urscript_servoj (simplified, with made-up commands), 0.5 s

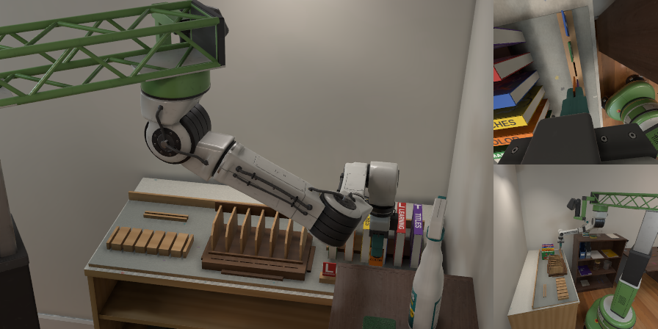R joints 46 64 -102 93 63 -80 89, 861 -22 127, 0 0 -100, -61 -79 0, 2. Torso joints 590. Base. Camera -151 -1291 1260, 39 79 -48, 89 -45 0
servoj([0.8113, 1.1199, -1.7814, 1.6282, 1.0995, -1.4041, 1.5607])
rq_move(250)
set_torso([0.590])
set_base([0.000, 0.000, 0.0000])

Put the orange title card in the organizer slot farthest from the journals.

servoj([0.8755, 1.0436, -1.9004, 1.9976, 0.9599, -1.5242, 1.8820])
rq_move(255)
set_torso([0.591])
